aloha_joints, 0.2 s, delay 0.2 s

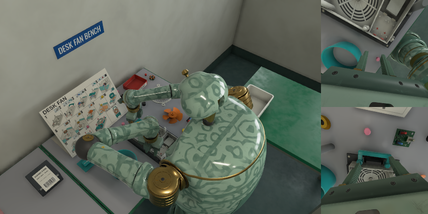R joints 66 14 -70 72 93 -112 67, 531 -81 56, 0 -1 -100, 37 -93 1, 80. L joints 96 15 -111 122 103 -86 59, 314 30 110, 0 0 -100, -96 -26 0, 36. Torso joints 328. Base. Camera -158 519 1231, 42 -50 -76, -77 -64 0
[1.684, 0.260, -1.944, 2.121, 1.793, -1.501, 1.030, 0.33, 1.151, 0.246, -1.216, 1.262, 1.632, -1.949, 1.170, 0.73, 0.328, 0.000, 0.000, 0.000]

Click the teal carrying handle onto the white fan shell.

[1.684, 0.260, -1.944, 2.121, 1.793, -1.501, 1.030, 0.33, 1.134, 0.268, -1.235, 1.307, 1.631, -1.933, 1.566, 0.73, 0.328, 0.000, 0.000, 0.000]
